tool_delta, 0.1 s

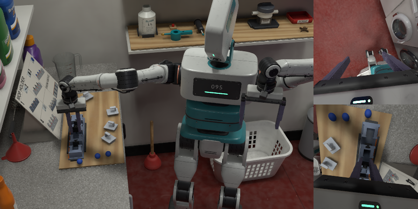R -395 1243 1437, 0 100 0, -99 0 -13, 27. L 394 1030 1220, 0 100 0, -98 0 19, 128. Base. Camera 1312, -1 61 79, 100 1 0

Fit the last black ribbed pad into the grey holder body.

R500500510500500500473 B500500500
